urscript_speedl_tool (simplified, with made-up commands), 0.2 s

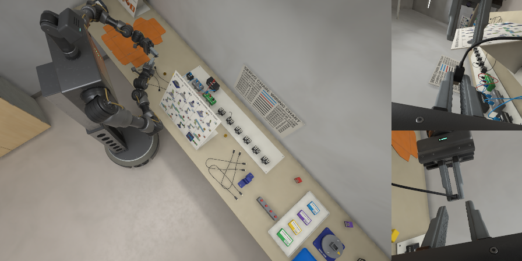R -225 1194 911, 29 13 95, 10 -99 11, 28. L -206 1205 980, 70 0 -71, -11 99 -11, 12. Base. Camera 2284, 6 94 32, 100 -6 0

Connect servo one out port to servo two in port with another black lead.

right: speedl(in_tool([0.000, 0.000, 0.000, 0.00, 0.00, 0.00]), a=5)
right: rq_move(190)
left: speedl(in_tool([0.000, 0.000, 0.000, 0.00, 0.00, 0.00]), a=5)
left: rq_move(255)
set_base([0.000, 0.000, 0.00])
